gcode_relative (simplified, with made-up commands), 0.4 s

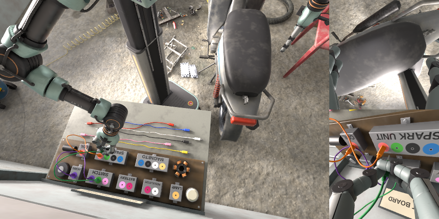R 154 -562 117, -18 -58 -80, 88 26 -39, 0, tips 0 -6 143, 12 -2 142, -12 12 147. L 502 326 221, 0 0 -100, 0 -100 0, 126, tips 0 75 145, 12 -74 147, -12 -74 147. Base. Camera 501 -447 844, -32 24 -91, 76 64 -10

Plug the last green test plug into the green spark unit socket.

T1 G91 G1 X2.0 Y-10.2 Z-22.7 A-4.6 B-8.2 C0.1 S0.0
T1 M100 (thumb) 0.0 -1.6 1.4
T1 M100 (index) 0.0 1.1 0.9
T1 M100 (middle) 0.0 0.1 0.5
T2 G91 G1 X-0.3 Y0.0 Z0.2
